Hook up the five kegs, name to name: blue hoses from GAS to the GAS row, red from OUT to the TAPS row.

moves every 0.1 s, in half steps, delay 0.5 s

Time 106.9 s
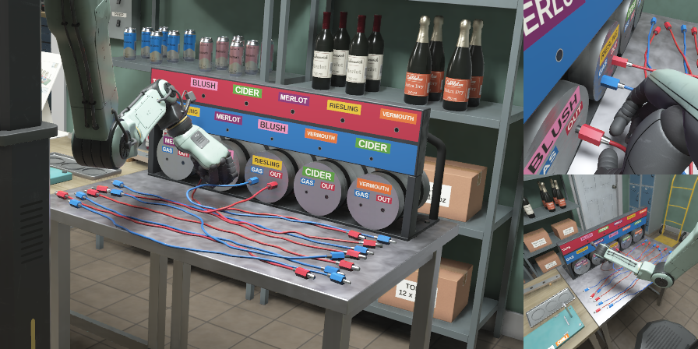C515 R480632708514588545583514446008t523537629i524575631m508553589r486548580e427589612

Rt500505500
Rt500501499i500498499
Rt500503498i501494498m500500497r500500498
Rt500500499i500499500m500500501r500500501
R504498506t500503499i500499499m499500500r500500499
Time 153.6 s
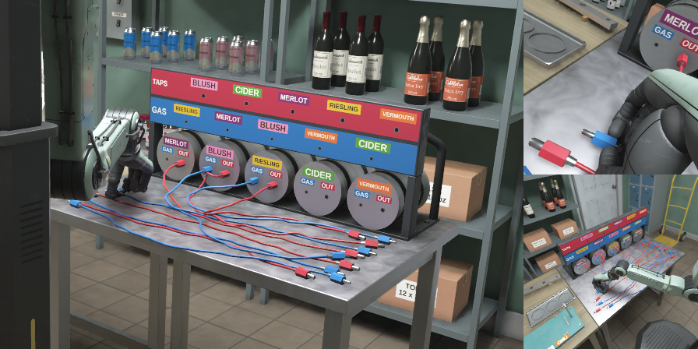C515 R421644699473596512540500591004t522539629i524571631m508552589r487548580e421596578

R500476500
R500486500
hold
hold
R500480500500502500500
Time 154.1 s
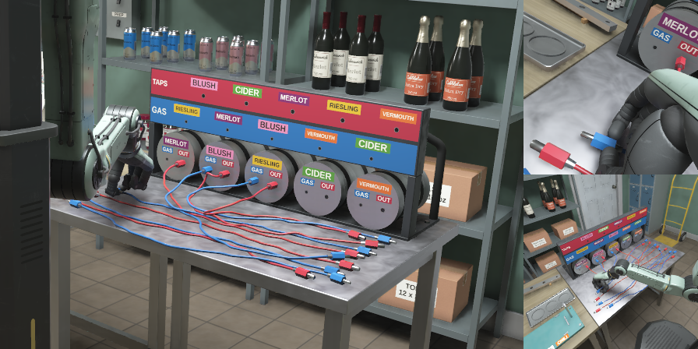C515 R421641699473596512541500591003t522538629i524569631m508552586r487549576e421596578

R502458498500506500500
R502434498502514500500
R502422500502520500500
R503436508502528500500
R505460518502534502500
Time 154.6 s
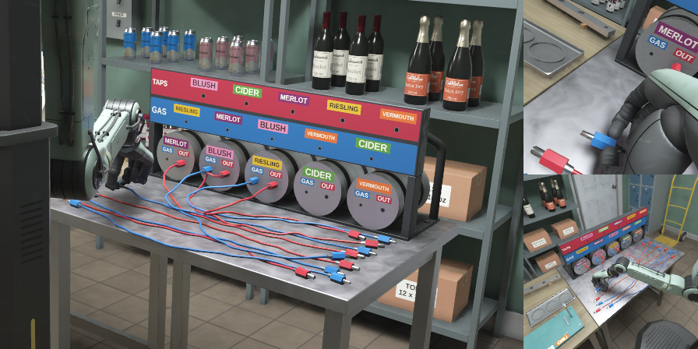C515 R421639699473596512540500591003t522539628i525569631m508552585r487549576e421596578

R506480525500536502500
R508488527500536500500
R510492529500538500500
R512492531502538500500
R513494533502536500500
